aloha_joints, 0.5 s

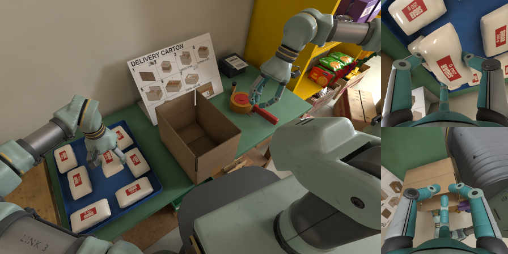R joints 139 57 -124 113 -69 88 53, 390 -222 258, -9 41 -91, -82 49 30, 20, tips 0 -18 146, 16 9 147, -15 9 147. L joints 109 53 -109 108 -111 98 123, 472 288 115, 1 -1 -100, -19 98 -2, 63, tips 0 42 147, 32 -20 147, -34 -21 147. Torso joints 269. Base. Camera 24 168 733, 58 -23 -78, -39 -92 -2
[1.901, 0.926, -1.905, 1.883, -1.934, 1.714, 2.153, 0.45, 0.000, 0.042, 0.147, 0.032, -0.020, 0.147, -0.034, -0.021, 0.147, 2.418, 0.990, -2.169, 1.969, -1.210, 1.536, 0.922, 0.14, 0.000, -0.018, 0.146, 0.016, 0.009, 0.147, -0.015, 0.009, 0.147, 0.269, 0.000, 0.000, 0.000]

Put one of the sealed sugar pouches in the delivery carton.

[2.035, 0.773, -1.746, 1.860, -1.806, 1.835, 2.258, 0.35, 0.000, 0.038, 0.146, 0.030, -0.018, 0.146, -0.032, -0.019, 0.146, 2.418, 0.990, -2.169, 1.970, -1.210, 1.536, 0.922, 0.14, 0.000, -0.018, 0.146, 0.015, 0.009, 0.147, -0.015, 0.009, 0.147, 0.269, 0.000, 0.000, 0.000]
